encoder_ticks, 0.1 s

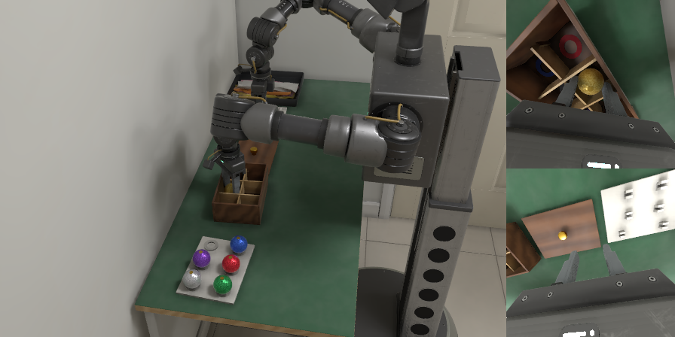R joints 111 36 -119 111 -69 10 -18, 496 -270 153, 0 0 -100, 2 -100 0, 45. L joints 97 3 -118 86 -63 8 40, 527 52 59, 0 0 -100, 72 -69 0, 46. Torso joints 709. Base. Camera 140 1292 1120, 19 -77 -61, -98 -22 -4
3311,2456,693,3316,1267,2158,1846,45,3148,2082,710,3032,1330,2142,2504,46,709,0,0,2048

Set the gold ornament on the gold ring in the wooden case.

3311,2456,693,3316,1267,2158,1846,45,3144,2081,708,3030,1332,2139,2503,44,709,0,0,2048
